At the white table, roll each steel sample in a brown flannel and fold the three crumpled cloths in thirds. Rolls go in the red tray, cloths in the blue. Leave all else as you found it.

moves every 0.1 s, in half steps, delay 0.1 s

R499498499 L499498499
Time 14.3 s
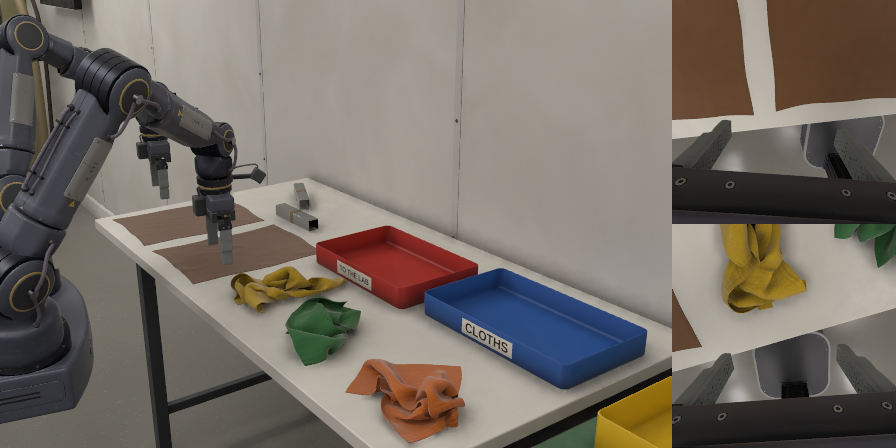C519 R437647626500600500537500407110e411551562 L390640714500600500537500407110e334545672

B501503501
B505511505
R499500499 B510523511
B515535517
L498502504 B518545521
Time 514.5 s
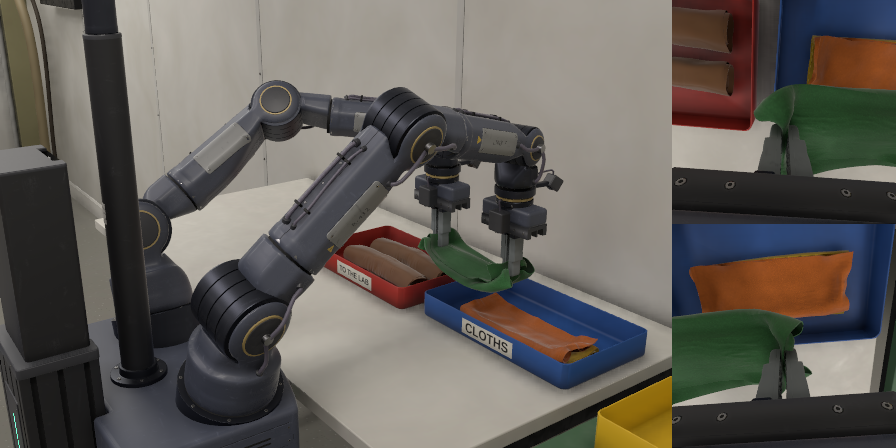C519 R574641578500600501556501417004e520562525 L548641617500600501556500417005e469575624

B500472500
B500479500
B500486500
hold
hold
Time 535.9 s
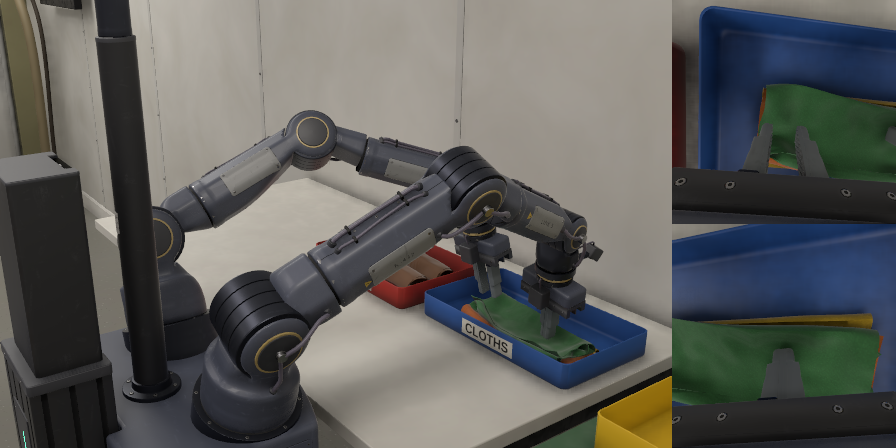C519 R593674583503597523554518418000e541582519 L572667615521598506555493417024e484587612

L499520499
L493510496498500504500
L485504493497500508500
L479502490497500508500
L476500487497500508500
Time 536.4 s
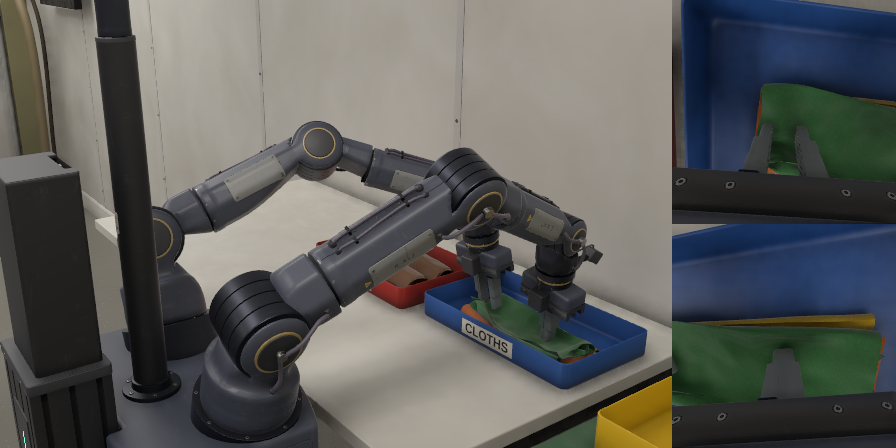C519 R593675583504597523554518418000e541583519 L572672614516599506555496417024e487591611

L475500488497500508500
L476500487497502508500
L478500488497500506500
L478500488497500506500
L478500491500500506500
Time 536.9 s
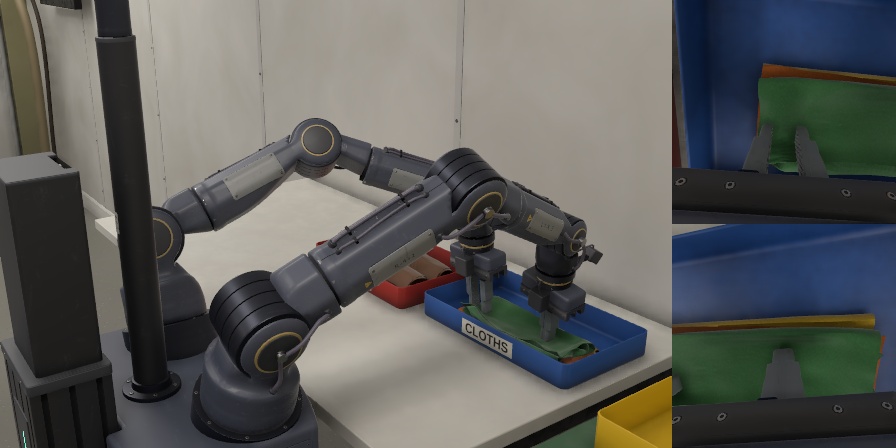C519 R593675583504597523554518418000e541583519 L566673611510600503555497417024e486589611

L480500491500500506500
L480498491500500506500
L483498491498500504500
L485500493498500504500
L489496494498500504500e500508506
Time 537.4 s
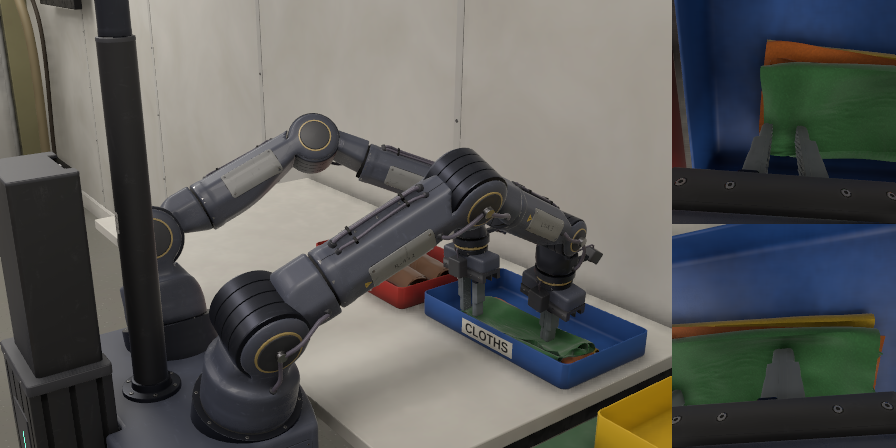C519 R593675583504597523554518418000e541583519 L562673609505600502555499417024e485587611

L492486497
R499494499 L493474498
R497484497 L494464500
R496472496 L494460500501500499500
R494458494 L490462501504500496500
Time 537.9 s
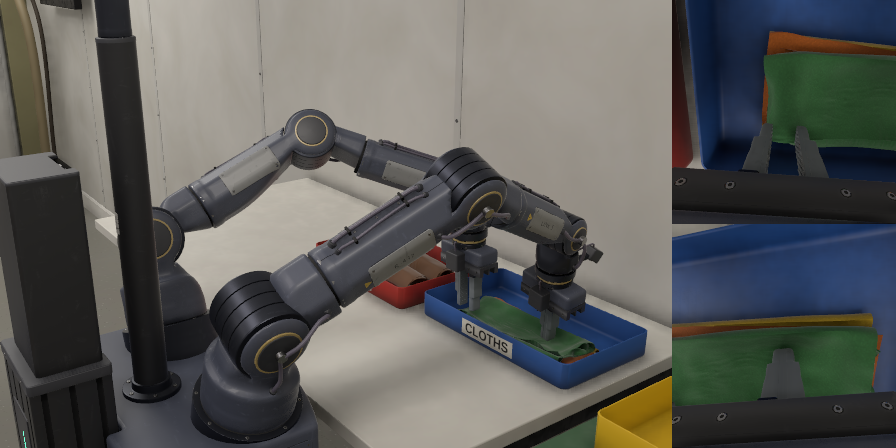C519 R593674583503597523554518418000e541582519 L560669608503600502556500417024e483585612

R493452490499500499500 L487464507506500492500
R492450483492500497500 L483464511506500489500
R488450473485500495500 L477462516506500489500
R482450464483500497500 L474462519506500492500
R478446454482500495500 L470460523506500492500
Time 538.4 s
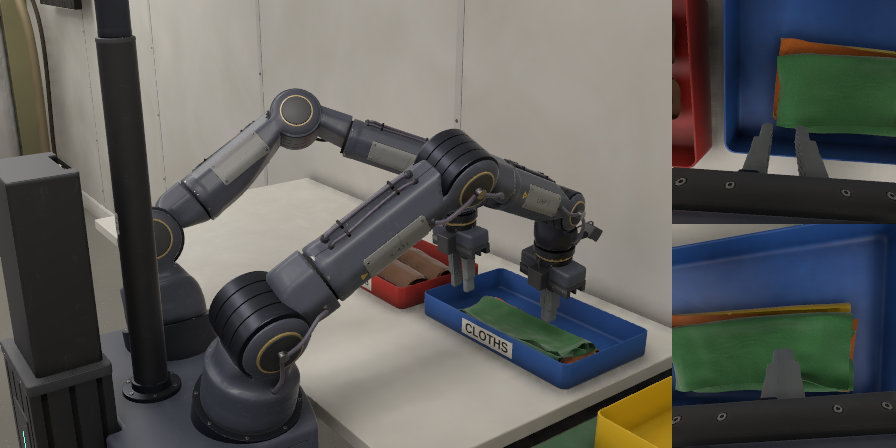C519 R591662580505598518555512417000e537574517 L557659610510599506555500417024e477575613

R477444447482500495500 L467460523507500490500
R478452454487498495500 L470466521506500492500
R486474474493500498500 L483482511
R495492491497500500500
R500500500
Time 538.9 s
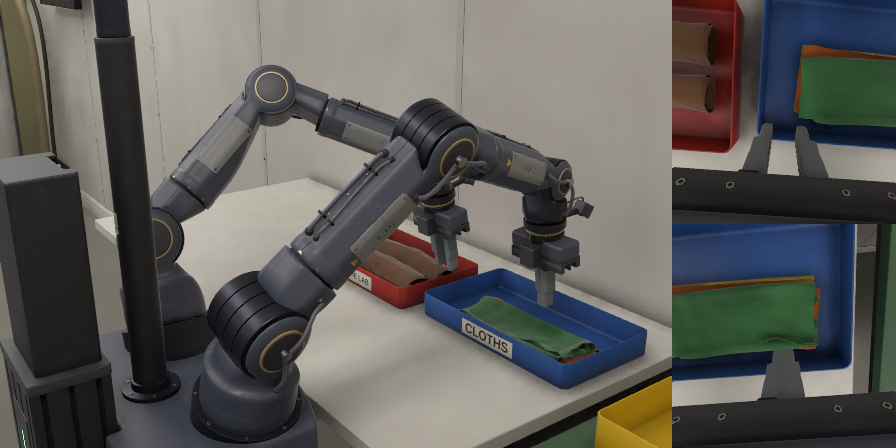C519 R587651569509599506555500417000e530564513 L550651615517598511555500417024e467566615

hold
hold
hold
L497498497
hold
L499496499
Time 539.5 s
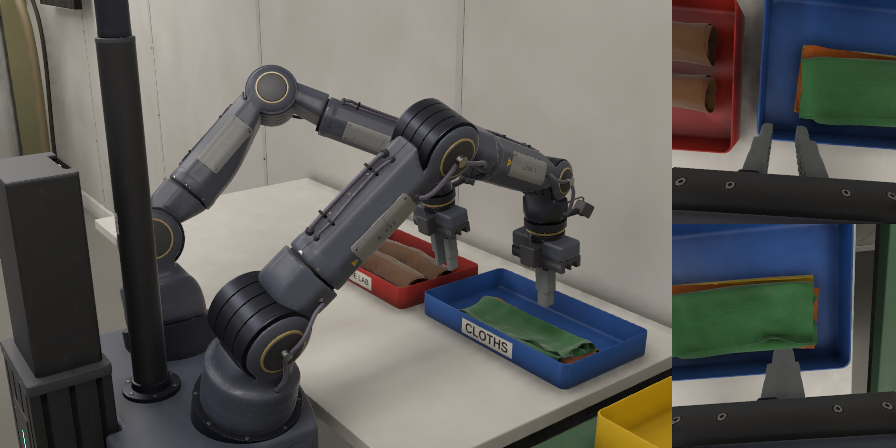C519 R587651569508599506555500417000e530564514 L550651615516598511555500417024e467566615

hold
hold
R479478492501500499540 L470480501501500499540
R462458484503500494540 L445460503502500496540
R448446478504500493540e463452455 L429446504502500496540
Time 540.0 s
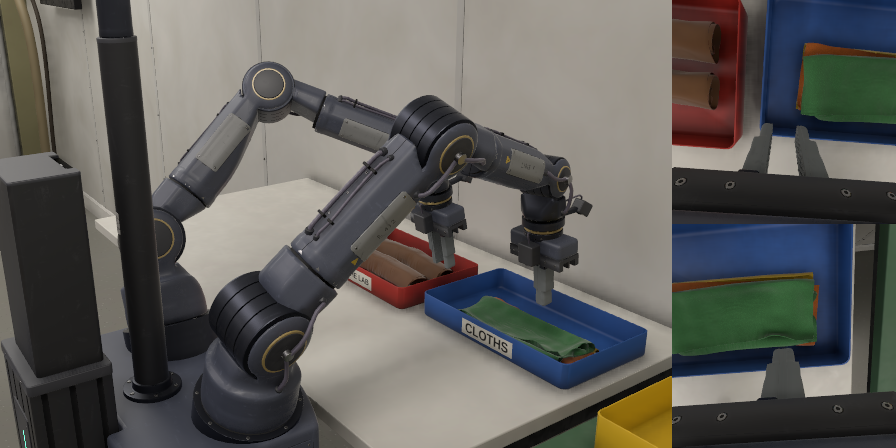C519 R585649568509599506555500417000e529563513 L547648615517598512555500417024e465564615

R448450478503500494540 L431450503503500497540
R451456478503500494540 L433456503501500499540
R448458478503500494540 L433460503501500499540
R445464478504500496540 L432464501501500499540
R444466476504500496528 L431466500501500499528
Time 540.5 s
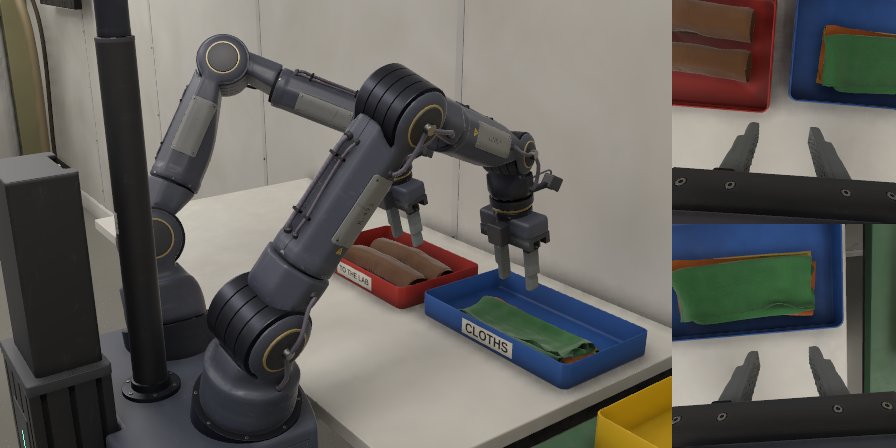C519 R572637562515598510555500417059e517551501 L529637616520597513555500417059e447552615

R443470475 L431470500501500499500
R438470473502500496500 L428472500
R438474473 L429474498
R437476472501500499500 L428474497
R436478470501500499500 L426476498
